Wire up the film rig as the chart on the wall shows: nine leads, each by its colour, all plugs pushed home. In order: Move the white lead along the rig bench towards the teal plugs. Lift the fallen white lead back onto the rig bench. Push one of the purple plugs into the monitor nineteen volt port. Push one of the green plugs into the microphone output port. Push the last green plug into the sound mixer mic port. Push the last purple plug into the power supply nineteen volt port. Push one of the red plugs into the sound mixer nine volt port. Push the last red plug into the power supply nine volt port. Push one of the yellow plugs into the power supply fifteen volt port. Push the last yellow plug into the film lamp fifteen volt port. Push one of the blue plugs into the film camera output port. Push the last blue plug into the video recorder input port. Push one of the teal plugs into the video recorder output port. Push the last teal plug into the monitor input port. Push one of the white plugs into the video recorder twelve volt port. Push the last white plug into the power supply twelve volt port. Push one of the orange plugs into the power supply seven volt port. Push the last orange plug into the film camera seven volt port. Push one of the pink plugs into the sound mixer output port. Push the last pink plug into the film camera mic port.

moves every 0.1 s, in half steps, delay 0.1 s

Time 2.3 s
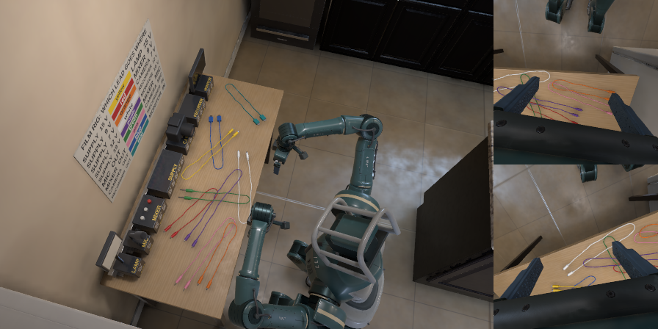C563 R544845432501600499459500409110e619792441 L519839354501600500458500409110e507797281

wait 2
R503500505500504500500
R507498511501510503500
R513496519501518504500
R517494526501524504500
R521496532501532504500
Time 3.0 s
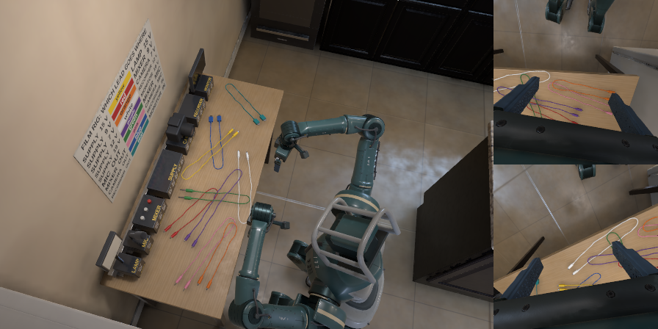C563 R546844434499600500452500412110e621792441 L519839354501600500458500409110e507797281

R526496538500538506500
R531496542499544508500
R534498545499550510500
R538502546496554511500
R540508545492558510500
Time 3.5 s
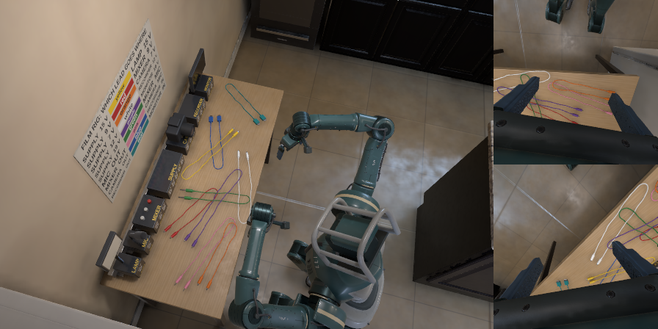C563 R553843444493600501424495435110e632796443 L519839354501600500458500409110e507797281

R540512545491560510500
R539518542488564511500
R536524537486566512500
R532532531484566511500
R524538525480566510500e536558512
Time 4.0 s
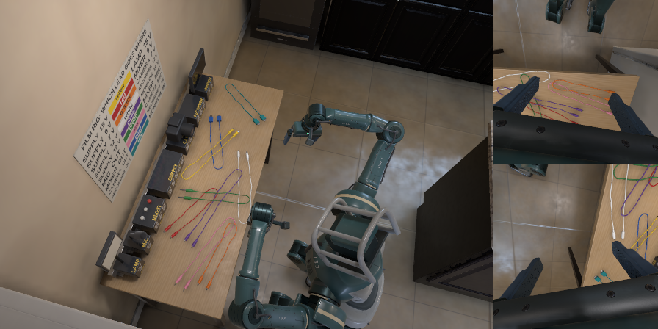C563 R564848456481598498402481493110e646808446 L519839354501600500458500409110e507797281

R515542518476564509500e529566516
R505544510474562508500e519572519
R494546500473560506500e508570520
R482546492473558504500e497574522
R470544482472556501500e486574525
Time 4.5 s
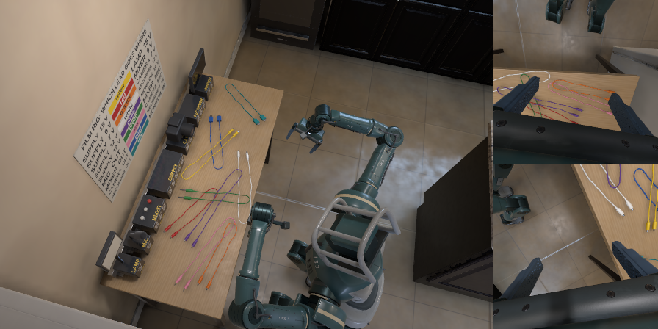C563 R565860459470595490417479552110e653826450 L519839354501600500458500409110e507797281

R460538474472552501500e475566525
R452534467475548500500e462556526
R445526461477544499500e452550524
R442520454478540497500e443544526
R441514449482538496500e438530522 Le500496500
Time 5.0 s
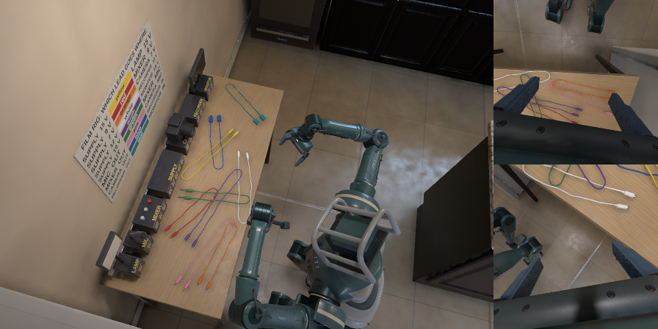C563 R553869450464592483448496586110e645843457 L519839354501600500458500409110e507797281

R440508447485536495500e437518519 Le502498501
R440500445489534496500e433508518
R444496446491532495500e430498515
R450492448495532496500e436490511
R453488449499530497500e439482507 Le500496500
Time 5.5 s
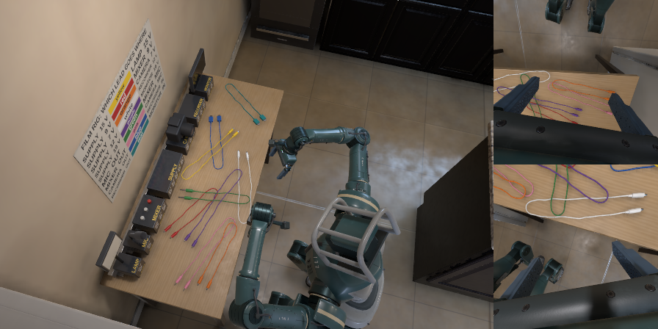C563 R538870436464592484477507597110e628847461 L519839354501600500458500409110e508797281

R459488451501528498500e442476504 Le502498501
R464488457502526501500e449472500
R470486463504526501500e453466497
R475486467504524501500e459470497
R478486470504522501500e460466493
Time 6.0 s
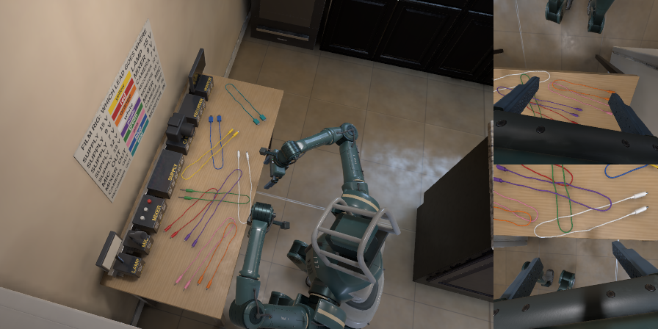C563 R528866425462592496502505600110e613841462 L519839354501600500458500409110e508796281

R481488475505520504500e468468494
R483488480505516504500e475470494
R489492484505514504500e479474493
R491494489503512503500e484478493
R492494491503510503500e487480494
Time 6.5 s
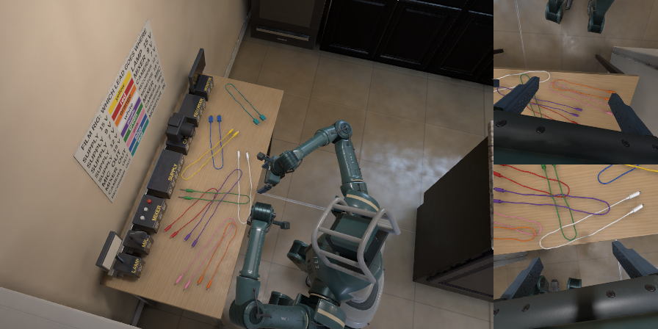C563 R524864419459591507518501598110e604832460 L519839354501600500458500409110e508796281

R496494494
R499498497502504501500
R500500500
hold
hold
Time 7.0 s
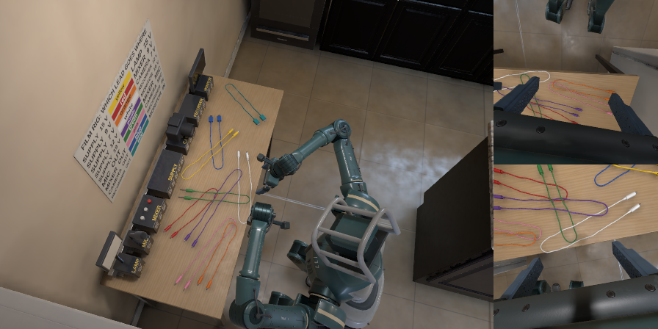C563 R523863418459591510523500597110e602830459 L519839354501600500458500409110e508796281

R502482507499498502460 L495502496499490497460
R506466515501498504460 L492504491499478497460
R509456518501500504460 L489506488499470496460
R509458518501500504460 L487506487499466496460
R505472512501500503460 L485506487498462493460
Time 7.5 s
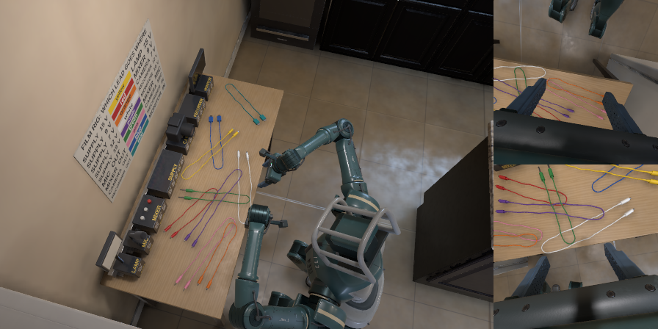C563 R525856421456589510522500598082e605829460 L517840352503600500474500403085e508797279

R503490505500500500460 L485506487498462493460
R500500500500500500460 L485506487500464494460
R500500500500500500460 L485506489501464496460
R500500500500500500461 L487506489501464496460
L487506487500464494467
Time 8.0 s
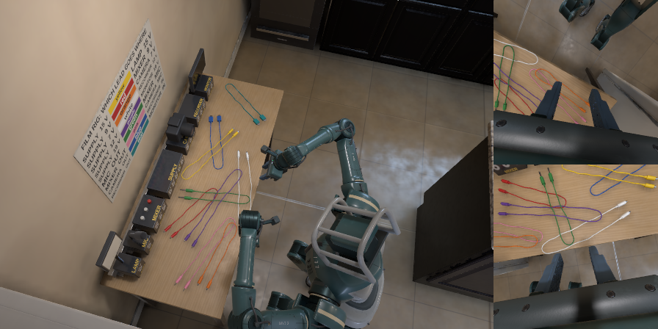C563 R525853422456589510522500598037e606828460 L513842349509600501508500400040e507798274

L485506487500462494500
L485506489502462494500e504500476
L487506489504464495500e506498475
L487506489504464495500
L485506489502464494500
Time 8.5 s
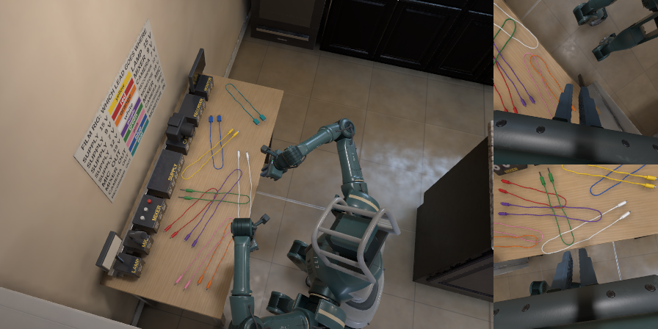C563 R525853422456589510522500598012e606828460 L510843345513599506541500409011e507798268

L485506489502464494500
L485506489504464495500
L485506489506464496500
L483506488506462496500
L485506489503462497500e509500473
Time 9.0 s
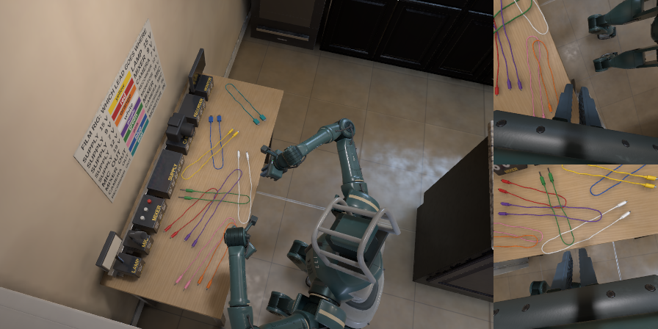C563 R525853422456589510522500598012e606828460 L506845343514598514569500428011e508800262

L482506486505462497500e511498474
L500500494500500500500
hold
hold
hold
hold
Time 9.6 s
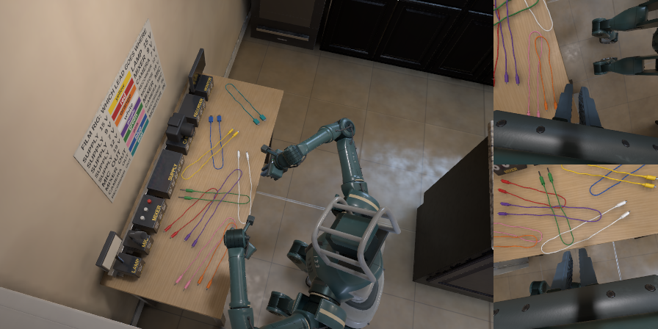C563 R525853422456589510522500598012e606828460 L505846342514598515574500433011e508801260

hold
L499500496e510486501
Le517478499
L499500497e521474500
hold
Le487516500
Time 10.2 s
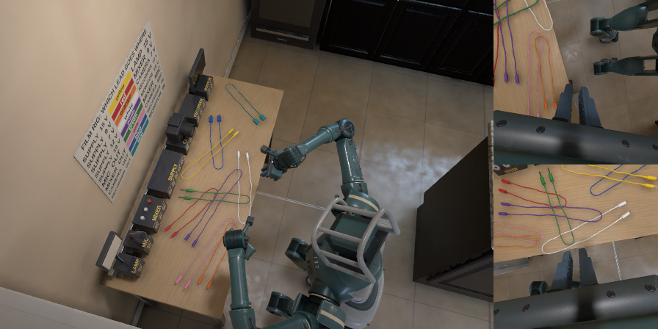C563 R525853422456589510522500598012e606828460 L505846342514598515574500433011e510798260

B502496501
B504492502
B506488504
B508484505
B510479507
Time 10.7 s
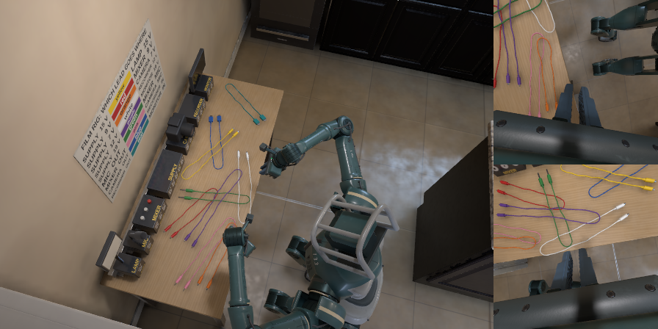C563 R524853425456589510521500598012e605828463 L505846345514598515575500433011e509800262

B511476508
B513473509
B515470510
B516467511
B517465511
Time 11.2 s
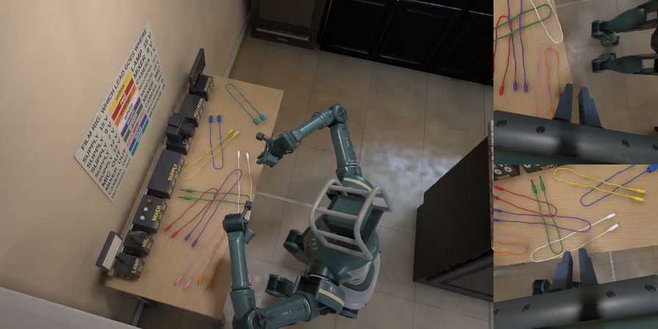C563 R520853438455589508518500598012e600828477 L504846357513598516577500436011e510800274

B518464512
B519463513
B520462513
B520461513
B519461513
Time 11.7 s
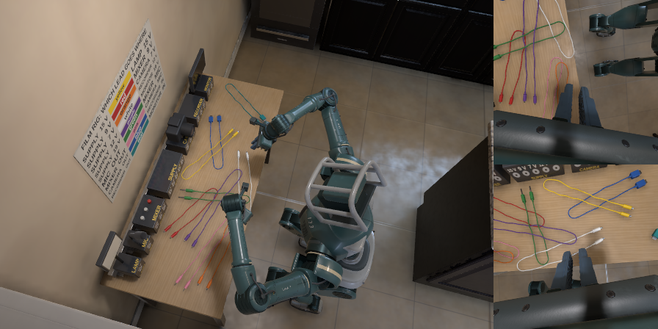C563 R515853454455589506514500599012e593828499 L502846373513598516579500439011e512800291

B519462512
B518463512
B518465512
B517467511
B515469510
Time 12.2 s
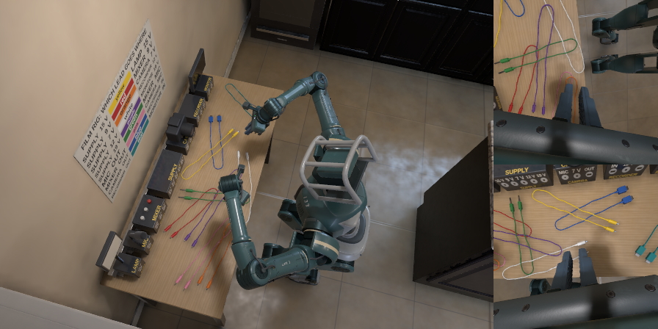C563 R508853472455589504509500600012e584828520 L499846391512598517582500443011e513800309

B514472509
B512475509
B511478507
B509482506
B507486504
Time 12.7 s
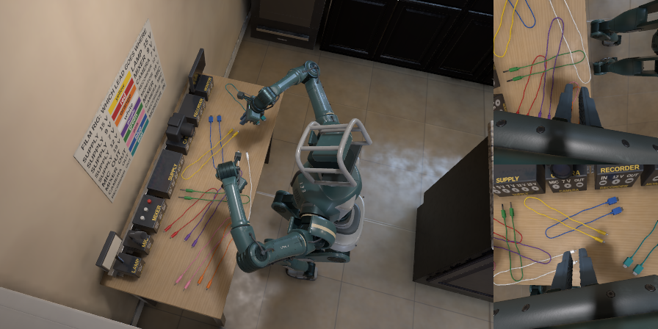C563 R502853486455589502506500600012e577828536 L496846404511598517584500446011e513800322

B504491503
B502495502
hold
hold
hold
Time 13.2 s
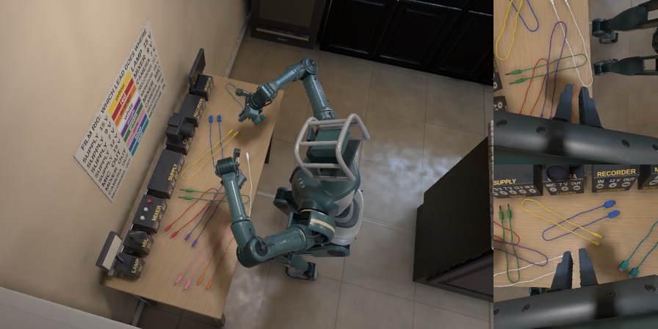C563 R501853489455589502505500600012e574828540 L495846407511598517584500446011e512800326

hold
R498512480501502503540 L496504492503490499500
R495528458500504506540 L490508484505480497500
R491540436501506509540 L483510474507470498500
R488546427501506511539 L482512471508466496500
R488552420501506511500 L481512469508462496500
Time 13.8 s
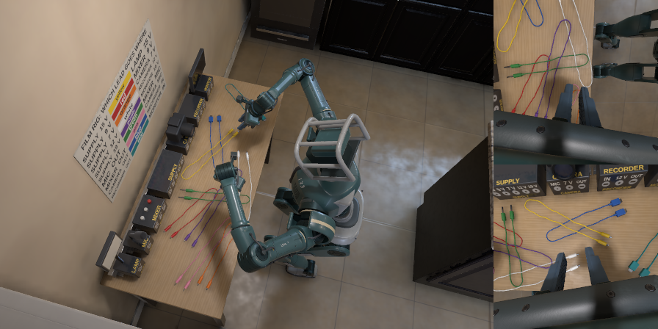C563 R500858481451587504508500600035e569828539 L493847404510597522591500458011e514802322

R489554418501508511500 L481512469509462497500
R489552417500508513500e424496454 L481512469509462499500
R489552417500508513500 L479512468509462499500
R489552418501508511500 L478512470509462499500e524514464
R489552418503508511500 L478512470508462501500
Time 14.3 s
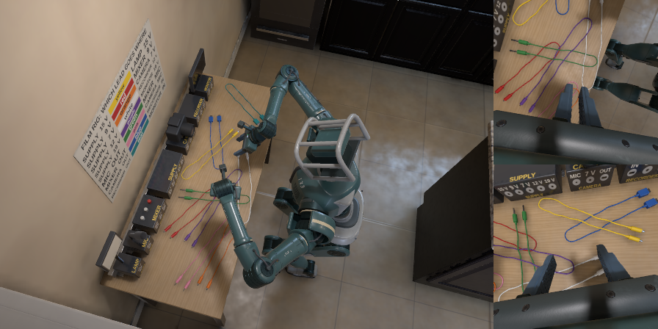C563 R497872460443582508515500599065e550828527 L488850395503595531600500491011e518808311

R490552421503508511500 L479512468508462501500
R491552419503508511500 L479512468508462501500
R489552418501506511500 L479514468508464502500
R488552420501506511500 L477512467510464503500
R492546428503506511500e455524412 L478512465510462503500
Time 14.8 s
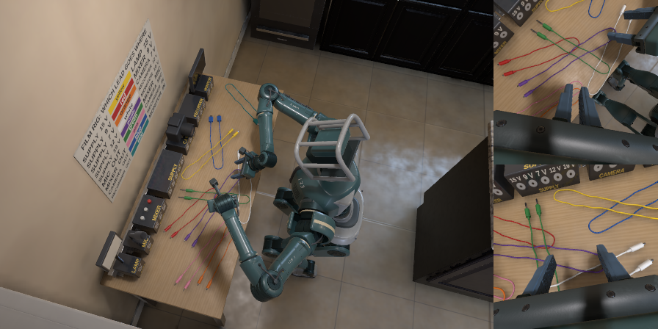C563 R495885440436576514521500598065e530834505 L483853388492593537597500523011e524813301

R493538439503506509500 L478512465507462504500
R495522463 L479512468507462504500
R497510489499500502500 L477512467507462504500e517534474
L478512465509462505500
R502500501 L478512465506462506500
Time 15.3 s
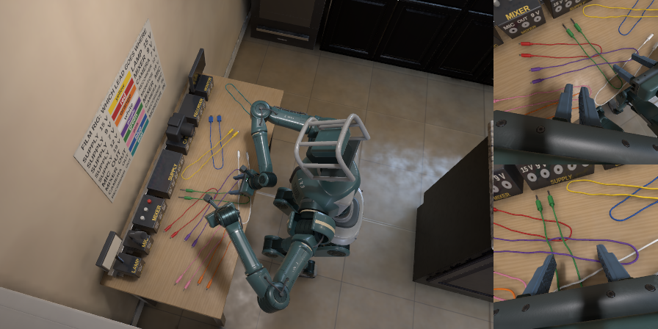C563 R493894425432571518526500597065e522839489 L477857379475589538584500555011e530821294

L478512463506462506500
L478512465506462506500
L476512463506462506500
L476512463504462508500
L479512462504462508500
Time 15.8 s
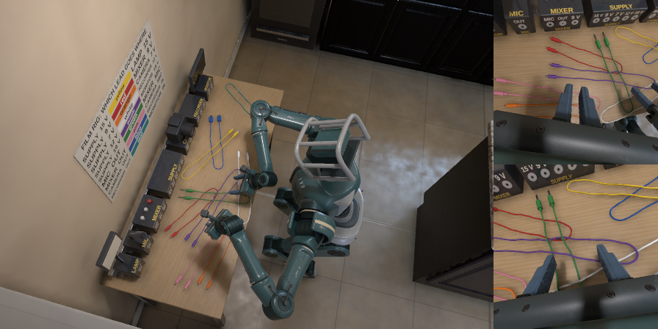C563 R493894426431571518525500597065e523839489 L471860368456584531557499582011e534828289

L479512462504462508500
L480510464504466508500
L484510472502472507500
L491506482501482504500
hold
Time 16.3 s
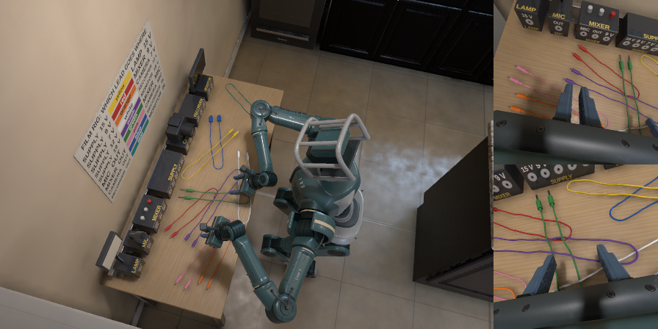C563 R493894426431571518525500597065e523839489 L466863359443580517528500596011e537833287

hold
hold
B498502500
B494507500
B488513501
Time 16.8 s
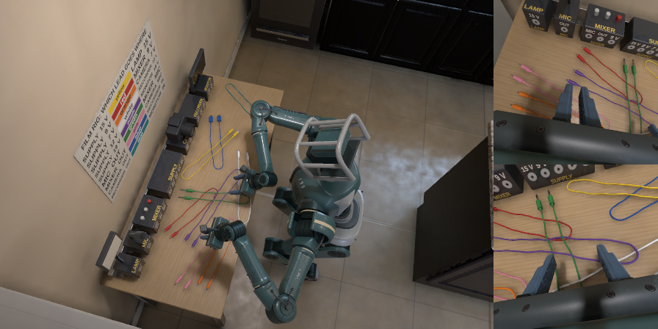C563 R493894425432571518525500597065e523839489 L466863358442580515525500597011e537833287

B482520501
B477526501
B473531501
B470534502
B469535502
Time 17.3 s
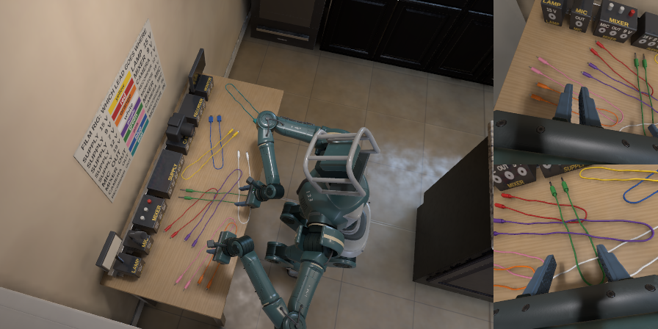C563 R500894412431571517525500597065e529839475 L472863344442580515525500597011e544833274

B470534502
B472532501
B475528501
B479523501
R499500502 B484517501
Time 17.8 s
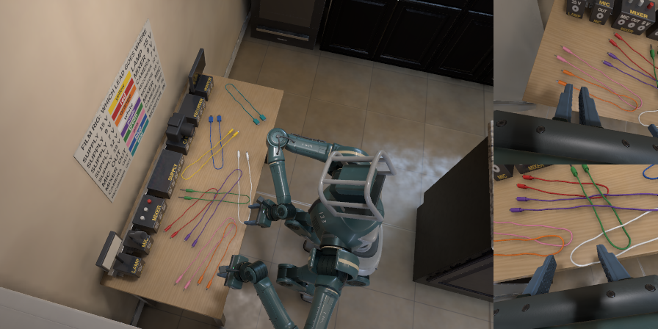C563 R511894389431571517524500597065e539839454 L484863321442580515525500597011e555833252

B490511501
hold
hold
hold
hold
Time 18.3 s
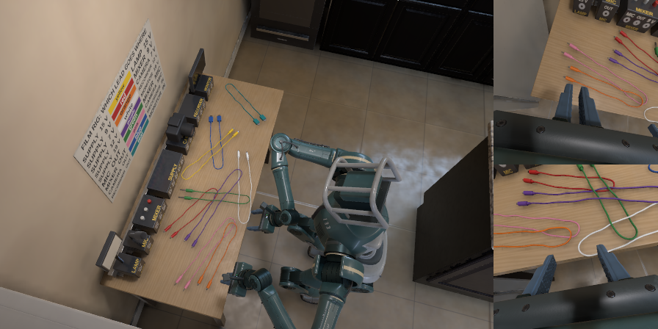C563 R514894384431571517524500597065e542839448 L487863316442580515524500597011e559833246

hold
R488516505500500500460
R477534507500500500460
R467546510500500500462
R467550510
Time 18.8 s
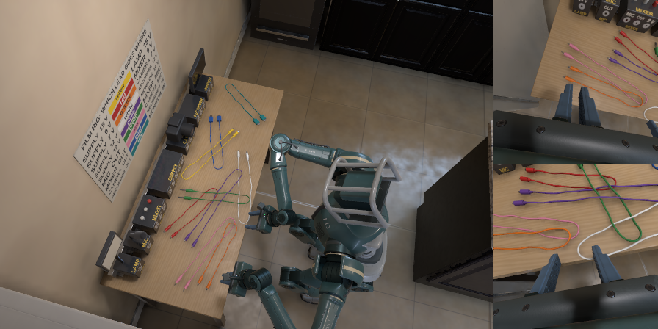C563 R510899385431571517524500597046e542840449 L487863317442580515524500597011e559833246

R472550510
R479544506
R486536504
R493526502
R498514499
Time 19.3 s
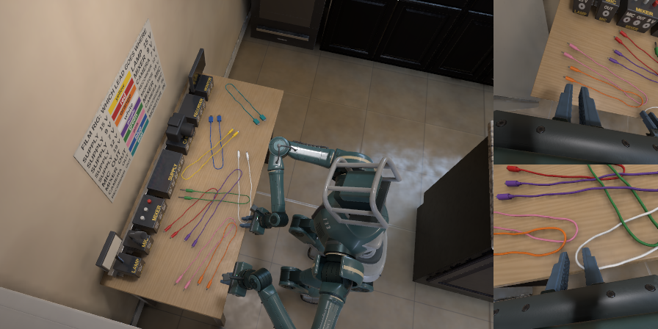C563 R504910387431571517524500597022e542847449 L487863316442580515524500597011e559833246

hold
hold
R500506500
R500502500499500497478
R500500500
hold
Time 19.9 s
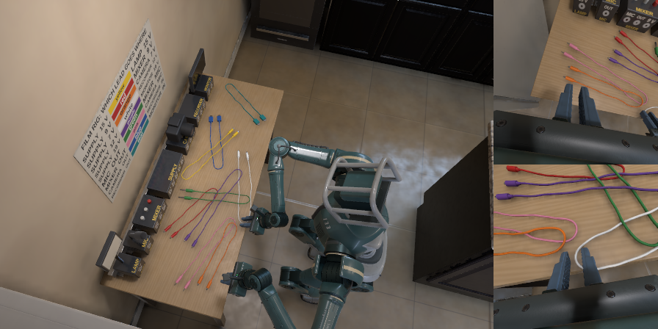C563 R504910387431570517524500597014e542848449 L487863316442580515524500597011e559833246

hold
hold
hold
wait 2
R494480492
R489460482e495474484
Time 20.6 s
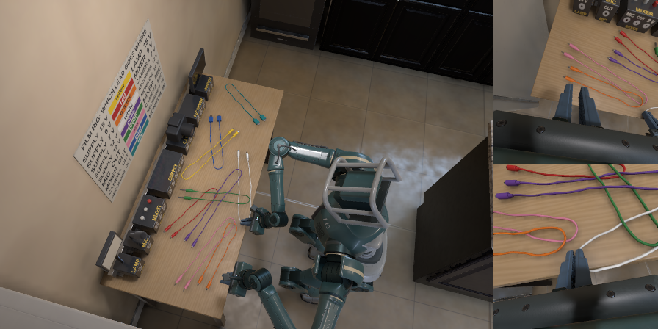C563 R504910387431571517524500597002e542848449 L487863316442580515524500597011e559833246

R484446465
R478444453
R474446445
R474446443
R474442445501500503500
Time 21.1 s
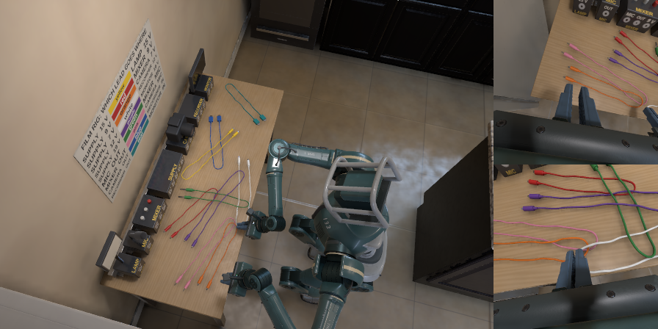C563 R500897377432571517524500597002e541841441 L487863316442580515524500597011e559832246

R472440449
R473434460501500504500
R477426474501500509500
R479420487503500511500
R482418496502500513500
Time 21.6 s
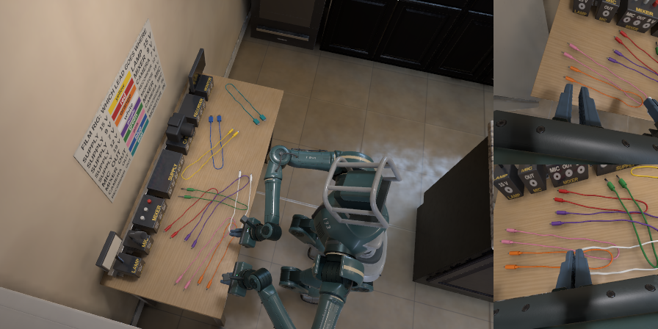C563 R493880366429568518524500597002e540834430 L487863316442580515524500597011e559832246

R483416501502500513500
R484416505504500514500
R484416505504500514500
R484416505503500516500
R484416505503502516500
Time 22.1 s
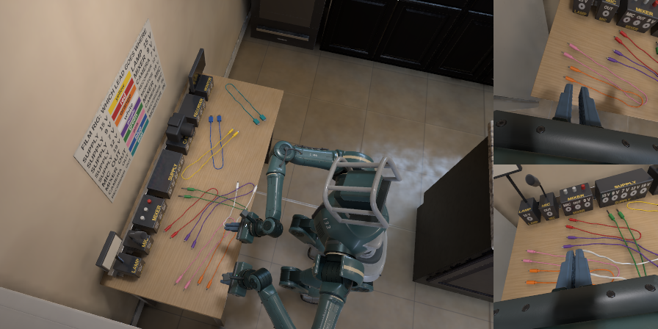C563 R488860366422560520524500597002e542823429 L487863316442580515524500597011e559832246

R484416505504500514500
R484416503504500514500
R484414503504500514500e521458494
R484414503504500514500
R484416503504500514500
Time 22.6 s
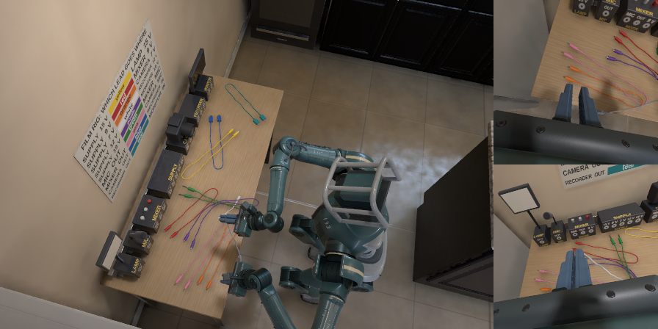C563 R484836367415548522525500597002e546813428 L487863316442580515524500597011e559833246

R484416505503500516500
R484416503503500516500
R486414504504500514500
R486414504504500514500
R484416503503500516500
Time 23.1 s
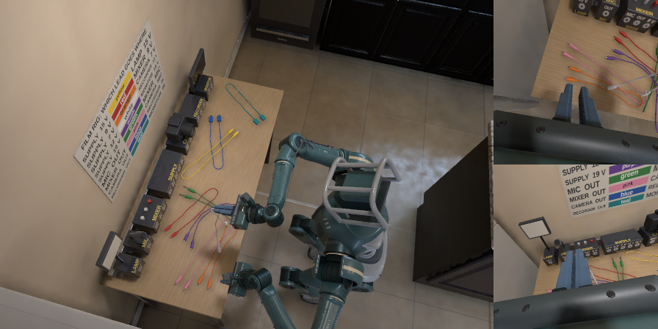C563 R479813368410536523525500597002e551804426 L487863316442580515524500597011e559833246

R484416503503500516500
R485416506504500514500
R485416506504500514500
R486422504504500514500
R489432503505500512500
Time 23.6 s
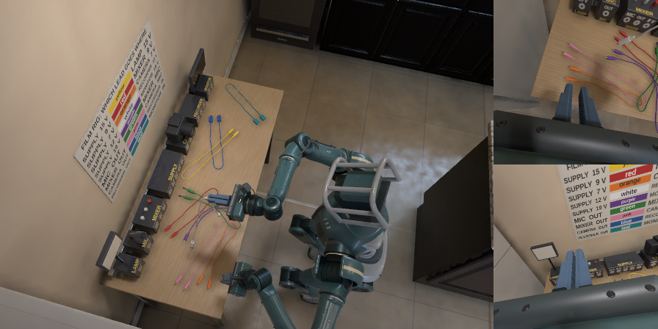C563 R475791369406523524525500597002e556798423 L487863316442580515524500597011e559833246

R493458502
hold
R501500498499500502500
hold
hold
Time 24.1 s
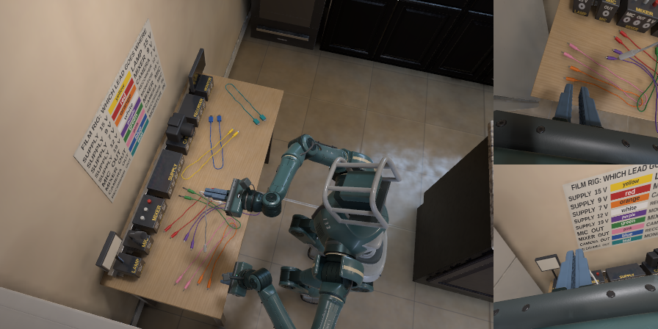C563 R473782370405517525525500597002e558796420 L487863316442580515524500597011e559833246

hold
hold
hold
hold
hold
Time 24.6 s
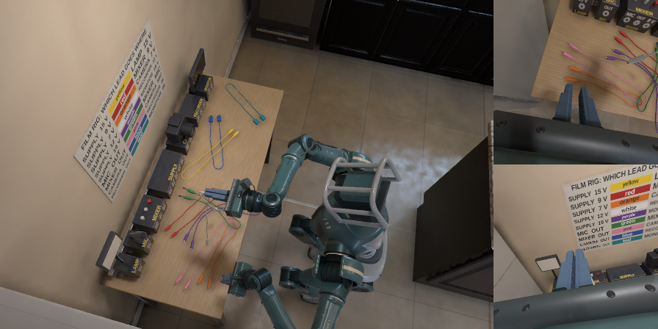C563 R474782370405517525525500597002e558796420 L487863316442580515524500597011e559833246

hold
hold
hold
hold
hold
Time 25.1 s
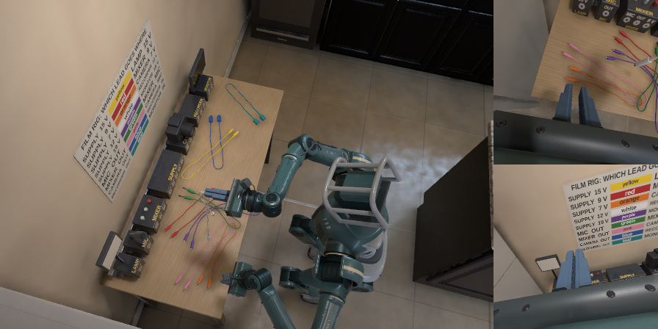C563 R474782370405517525525500597002e558796420 L487863316442580515524500597011e559833246

hold
hold
hold
hold
hold
